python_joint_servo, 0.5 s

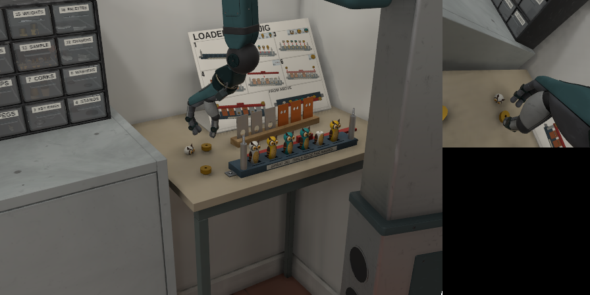R joints -38 83 100 -41 -7, 422 302 63, 6 -5 -100, 72 69 1, 33, tips 15 23 125, 24 71 126, 6 71 125. Torso joints 942. Base. Camera -722 516 551, 89 -20 -42, -23 -97 -2
arm.servo_j([-0.671, 1.457, 1.747, -0.720, -0.118])
arm.gripper.move(0.033)
arm.move_thumb(0.015, 0.023, 0.125)
arm.move_index(0.024, 0.071, 0.126)
arm.move_middle(0.006, 0.071, 0.125)
torso.move(0.942)
base.move(0.000, 0.000, 0.000)

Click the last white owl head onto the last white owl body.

arm.servo_j([-0.729, 1.516, 1.595, -0.624, -0.075])
arm.move_middle(0.006, 0.072, 0.125)
base.move(0.000, 0.000, -0.001)
